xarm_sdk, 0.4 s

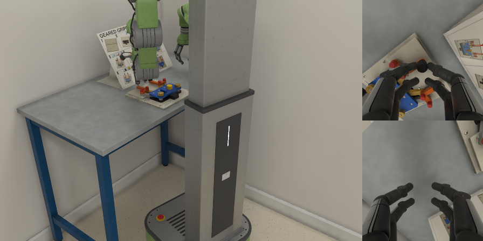R 422 -268 91, 0 1 -100, 33 95 1, 37, tips 18 -26 147, 18 26 147, -18 26 146, -18 -26 147. L 393 41 70, -3 -1 -100, 92 -39 -3, 17, tips 19 16 147, 18 -18 147, -18 -14 145, -18 13 145. Base. Camera -1074 956 776, 69 -55 -48, -62 -78 -1
right.set_servo_cartesian([421.8, -268.5, 91.0, 179.6, 0.1, 161.0])
right.set_gripper_position(249)
right.move_thumb(18.5, -26.5, 146.9)
right.move_index(18.4, 26.4, 146.8)
right.move_middle(-18.4, 26.3, 146.4)
right.move_ring(-18.4, -25.9, 146.7)
left.set_servo_cartesian([392.6, 40.9, 70.1, -178.5, 1.1, 66.8])
left.set_gripper_position(117)
left.move_thumb(18.5, 15.7, 147.0)
left.move_index(18.4, -17.7, 146.7)
left.move_middle(-18.4, -14.4, 145.4)
left.move_ring(-18.4, 12.6, 145.3)
base.move(0.0, 0.0, 0.0)

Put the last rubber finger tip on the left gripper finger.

right.set_servo_cartesian([421.9, -268.6, 90.9, 179.7, 0.1, 161.0])
right.set_gripper_position(248)
right.move_thumb(18.5, -26.6, 146.9)
right.move_index(18.4, 25.6, 146.7)
right.move_middle(-18.4, 26.4, 146.4)
right.move_ring(-18.4, -26.2, 146.7)
left.set_servo_cartesian([392.8, 40.2, 57.4, -178.5, 1.1, 66.8])
left.set_gripper_position(16)
left.move_thumb(18.5, 12.4, 145.0)
left.move_index(18.4, -12.8, 145.4)
left.move_middle(-18.4, -14.5, 145.3)
left.move_ring(-18.4, 13.0, 145.4)
base.move(0.2, -0.1, 0.0)
